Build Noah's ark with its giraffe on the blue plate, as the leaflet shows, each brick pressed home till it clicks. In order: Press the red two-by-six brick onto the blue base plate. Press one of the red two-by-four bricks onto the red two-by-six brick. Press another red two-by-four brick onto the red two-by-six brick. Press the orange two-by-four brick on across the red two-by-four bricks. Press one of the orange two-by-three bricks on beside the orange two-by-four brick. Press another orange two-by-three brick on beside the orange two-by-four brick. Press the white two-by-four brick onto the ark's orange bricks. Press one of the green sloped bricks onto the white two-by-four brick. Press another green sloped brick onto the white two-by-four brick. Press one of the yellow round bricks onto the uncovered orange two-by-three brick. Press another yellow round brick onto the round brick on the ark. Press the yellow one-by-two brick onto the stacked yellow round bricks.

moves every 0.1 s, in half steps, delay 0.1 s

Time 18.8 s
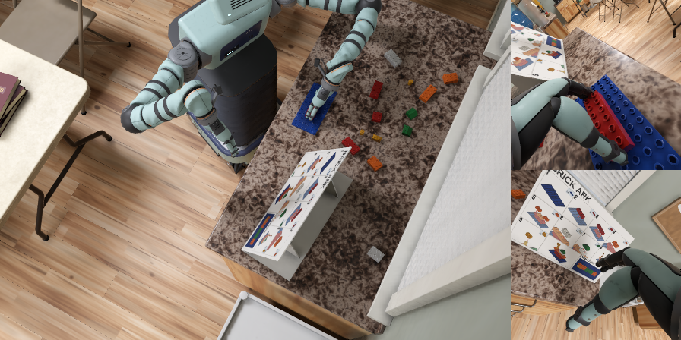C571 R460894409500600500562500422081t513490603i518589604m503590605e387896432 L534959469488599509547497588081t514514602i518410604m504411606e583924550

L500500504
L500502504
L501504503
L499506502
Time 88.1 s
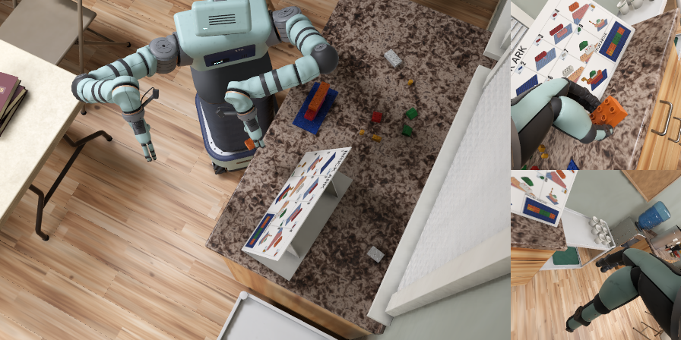C571 R402894408500600500523500403081t513490603i518589604m503590605e346896459 L481934426501600501446500584026t513481604i517442605m504442605e538880473

B497498552
B496498561
B495497567
Lt501480494i500514496 B495496571
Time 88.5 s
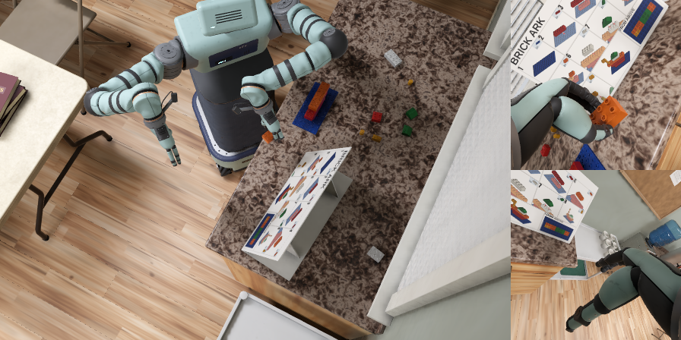C571 R423894404500600500538500408081t513490603i518589604m503590605e359896445 L498934433501600501434500575026t513481604i517442605m504442605e546880489

B496497571
B496497568
B496497562
B496498554
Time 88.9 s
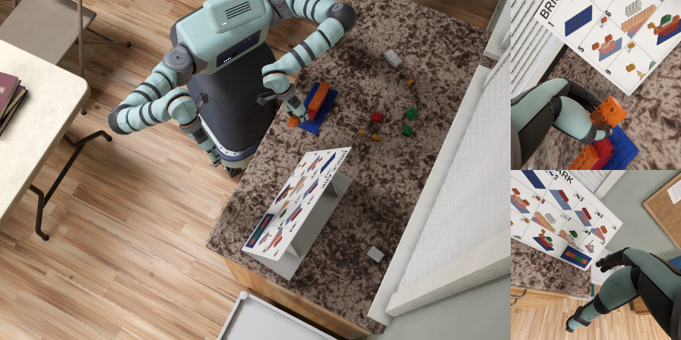C571 R451894402500600500557500418081t513490603i518589604m503590605e380896429 L519934448501600501419500559026t513481604i518443605m504442605e554880512

B497499543
B498499530
B499499516
hold
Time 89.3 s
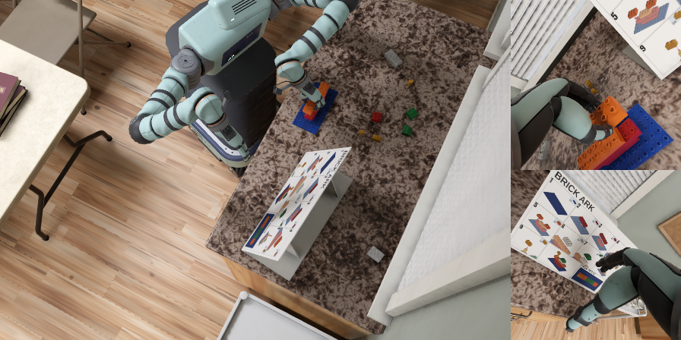C571 R470894405500600500568500427081t513490603i518589604m503590605e395896422 L530934459500600501412500547026t512481604i518443605m504442605e556880528

hold
hold
hold
hold
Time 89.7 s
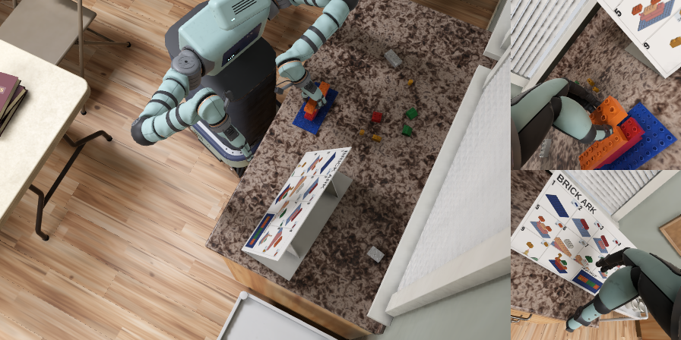C571 R470894405500600500568500427081t513490603i518589604m503590605e396896421 L530934459500600501412500547026t512481604i518443605m504442605e556880528

L495510497
L490526490500502500500
L488540489
L491546491497502500500
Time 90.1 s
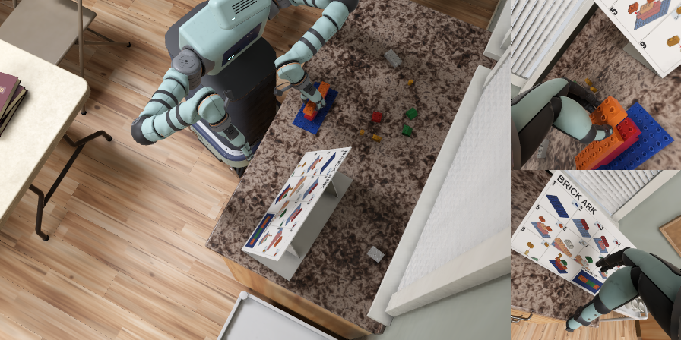C571 R470894405500600500568500427081t513490603i518589604m503590605e396896421 L529937458500600501412500547026t512481604i518443605m504442605e555882526

L497540500
L502530511
L504522515500500500500
L504516512
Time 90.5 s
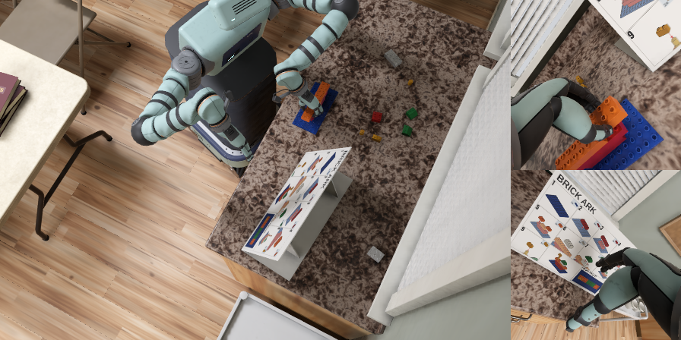C571 R470894405500600500568500427081t513490603i518589604m503590605e396896421 L528946457500600500412500548026t512481604i518443605m504442605e556886524

L503508507
hold
hold
hold
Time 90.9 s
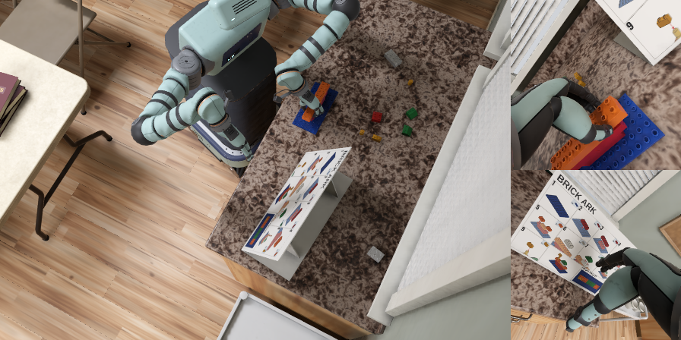C571 R470894405500600500568500427081t513490603i518589604m503590605e396896421 L529949458500600500412500548026t512481604i518443605m504442605e557887524

L499496504
hold
L502498504
L503500507500498500500
L503502507501496498500
L501502506
